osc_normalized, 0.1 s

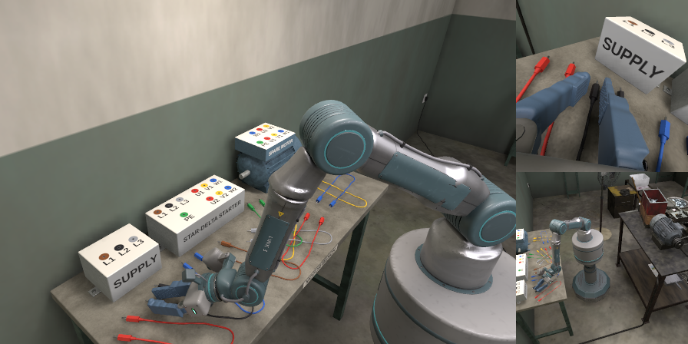R 402 619 24, 64 66 -40, 72 -69 2, 21. Base. Camera -196 765 731, 70 -50 -52, -56 -83 4

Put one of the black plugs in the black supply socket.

[0.000, -0.004, -0.010, 0.000, 0.000, 0.000, 0.53, 0.000, 0.000, 0.000]
